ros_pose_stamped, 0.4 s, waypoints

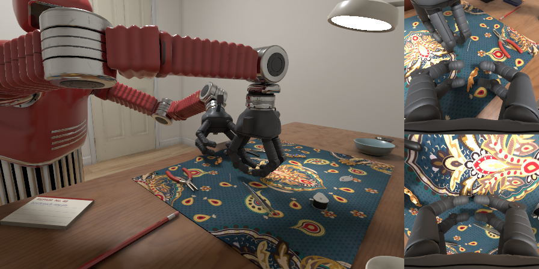R 715 -287 13, 0 0 -100, 75 -66 0, 8, tips 18 -12 130, 18 12 131, -18 12 131, -18 -12 131. L 644 -197 31, 7 -82 -56, -100 -8 0, 24, tips 18 20 131, 18 -20 131, -18 -20 131, -18 20 131. Camera 594 -757 222, 0 97 -25, 100 1 2
right_pose: {position: {x: 0.7150, y: -0.2870, z: 0.0127}, orientation: {x: -0.911, y: -0.412, z: -0.001, w: 0.002}}
right_gripper: {position: 0.0078}
right_thumb: {thumb_x: 0.0184, thumb_y: -0.0119, thumb_z: 0.1302}
right_index: {index_x: 0.0184, index_y: 0.0118, index_z: 0.1306}
right_middle: {middle_x: -0.0184, middle_y: 0.0122, middle_z: 0.1306}
right_ring: {ring_x: -0.0184, ring_y: -0.0122, ring_z: 0.1306}
left_pose: {position: {x: 0.6443, y: -0.1973, z: 0.0310}, orientation: {x: 0.648, y: -0.601, z: 0.344, w: 0.317}}
left_gripper: {position: 0.0236}
left_thumb: {thumb_x: 0.0184, thumb_y: 0.0197, thumb_z: 0.1309}
left_index: {index_x: 0.0184, index_y: -0.0200, index_z: 0.1307}
left_middle: {middle_x: -0.0184, middle_y: -0.0200, middle_z: 0.1307}
left_ring: {ring_x: -0.0184, ring_y: 0.0200, ring_z: 0.1307}

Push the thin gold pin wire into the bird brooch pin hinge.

right_pose: {position: {x: 0.7151, y: -0.2877, z: -0.0028}, orientation: {x: -0.911, y: -0.412, z: -0.001, w: 0.002}}
right_gripper: {position: 0.0077}
right_thumb: {thumb_x: 0.0184, thumb_y: -0.0113, thumb_z: 0.1296}
right_index: {index_x: 0.0184, index_y: 0.0113, index_z: 0.1307}
right_middle: {middle_x: -0.0184, middle_y: 0.0125, middle_z: 0.1307}
right_ring: {ring_x: -0.0184, ring_y: -0.0117, ring_z: 0.1308}
left_pose: {position: {x: 0.6469, y: -0.2038, z: 0.0180}, orientation: {x: 0.654, y: -0.594, z: 0.347, w: 0.314}}
left_gripper: {position: 0.0242}
left_thumb: {thumb_x: 0.0184, thumb_y: 0.0196, thumb_z: 0.1310}
left_index: {index_x: 0.0184, index_y: -0.0202, index_z: 0.1308}
left_middle: {middle_x: -0.0184, middle_y: -0.0202, middle_z: 0.1308}
left_ring: {ring_x: -0.0184, ring_y: 0.0202, ring_z: 0.1308}
